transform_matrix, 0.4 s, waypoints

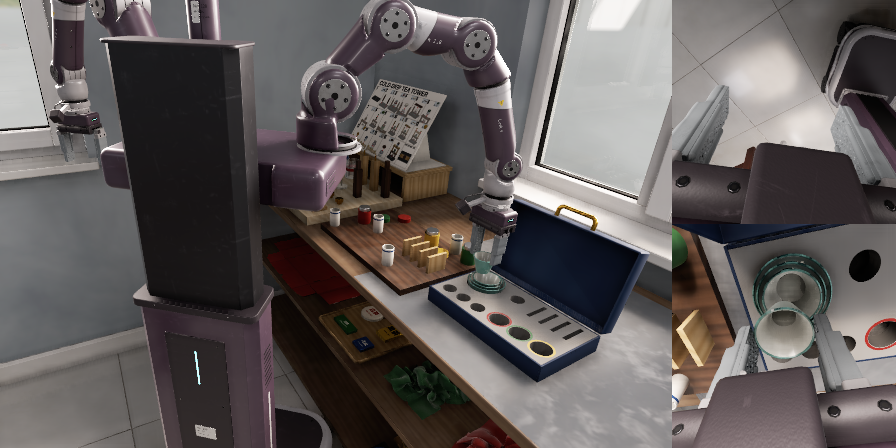R 205 -544 122, 0 1 -100, -73 -69 -1, 52. L 203 516 258, 0 0 -100, 0 -100 0, 94. Base. Camera -825 -400 645, 89 19 -42, 22 -97 3
right matrix: 0.687 -0.726 -0.002 0.205 -0.726 -0.687 0.010 -0.544 -0.009 -0.006 -1.000 0.122; gripper: 0.052
left matrix: 1.000 0.000 -0.001 0.203 0.000 -1.000 -0.002 0.516 -0.001 0.002 -1.000 0.258; gripper: 0.094
base: 0.000 0.000 0.000

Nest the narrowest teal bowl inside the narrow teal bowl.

right matrix: 0.687 -0.726 0.001 0.203 -0.726 -0.687 0.008 -0.556 -0.005 -0.006 -1.000 0.110; gripper: 0.042
left matrix: 1.000 0.000 -0.001 0.203 0.000 -1.000 -0.001 0.516 -0.001 0.001 -1.000 0.258
